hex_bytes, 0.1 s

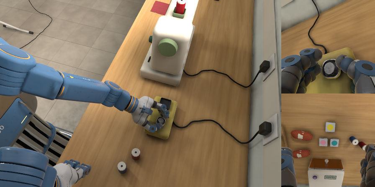R -162 499 44, 0 100 0, 32 0 95, 115, tips 0 -72 116, 15 70 117, -15 70 117. L 82 687 325, 84 50 -20, -40 32 -86, 22, tips 0 24 116, 15 -19 117, -15 -23 118. Camera 766, 1 84 54, 100 -1 0

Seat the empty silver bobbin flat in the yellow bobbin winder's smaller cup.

80080080080080080000080080080080080080080080080080B7FB7FA800800800C4D80080E7FF8007E17FE8007E57F8
